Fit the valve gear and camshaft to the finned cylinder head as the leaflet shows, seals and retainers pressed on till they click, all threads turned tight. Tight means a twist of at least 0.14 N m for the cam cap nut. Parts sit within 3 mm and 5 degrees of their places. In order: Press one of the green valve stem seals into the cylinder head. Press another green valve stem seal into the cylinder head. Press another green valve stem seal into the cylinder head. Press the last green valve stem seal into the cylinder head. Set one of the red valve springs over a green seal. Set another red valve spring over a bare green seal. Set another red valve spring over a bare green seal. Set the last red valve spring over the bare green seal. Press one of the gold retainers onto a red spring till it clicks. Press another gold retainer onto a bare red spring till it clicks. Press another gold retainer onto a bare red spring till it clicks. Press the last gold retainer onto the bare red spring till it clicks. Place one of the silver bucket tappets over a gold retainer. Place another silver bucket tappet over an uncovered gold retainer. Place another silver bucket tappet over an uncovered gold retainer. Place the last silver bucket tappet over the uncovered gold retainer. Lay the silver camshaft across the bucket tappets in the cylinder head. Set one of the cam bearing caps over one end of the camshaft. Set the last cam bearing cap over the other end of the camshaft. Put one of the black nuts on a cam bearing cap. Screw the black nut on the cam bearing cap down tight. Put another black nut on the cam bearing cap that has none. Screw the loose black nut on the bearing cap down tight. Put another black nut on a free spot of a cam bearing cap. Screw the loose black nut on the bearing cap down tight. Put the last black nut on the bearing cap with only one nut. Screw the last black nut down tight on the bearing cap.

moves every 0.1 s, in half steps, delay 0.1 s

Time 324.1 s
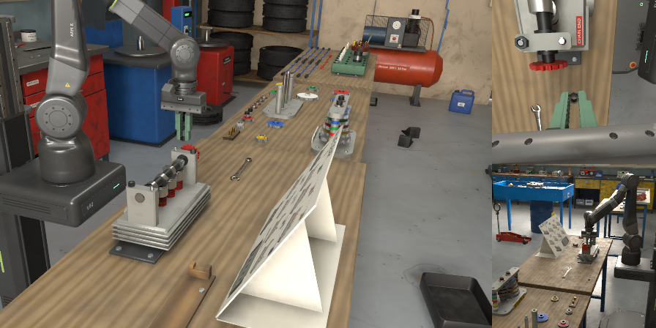C523 R464606535500600500401500511012e396486540

R490460444500432500500
R490466442498432500500
R492478444498434500500
R495492454498438500500
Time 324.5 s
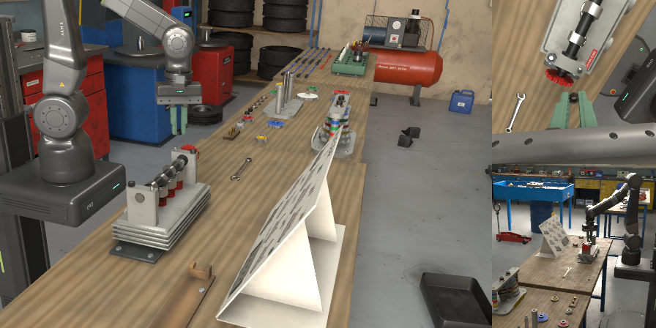C523 R462599523500600500407500463012e390485538

R495506464500448500500
R497522478500468500500
R498534488
R500526496
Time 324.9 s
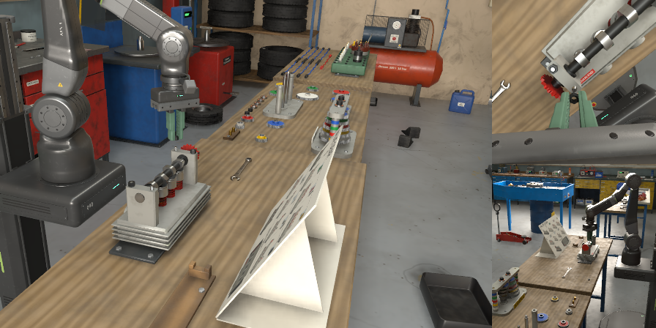C523 R462602518500600500419500441012e392485538

hold
hold
hold
hold
